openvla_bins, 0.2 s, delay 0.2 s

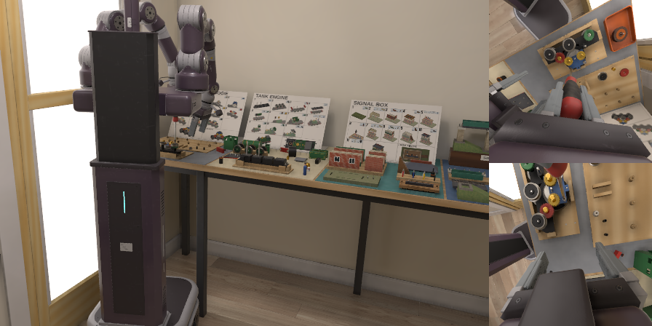R -222 -148 2046, -31 88 36, 37 -23 90, 94. L -327 -248 2072, -4 97 25, -53 -23 81, 30. Base. Camera 507, 3 -97 -26

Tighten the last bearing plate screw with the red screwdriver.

128 128 128 128 128 128 255 128 128 127 124 215 150 56 128 128 128
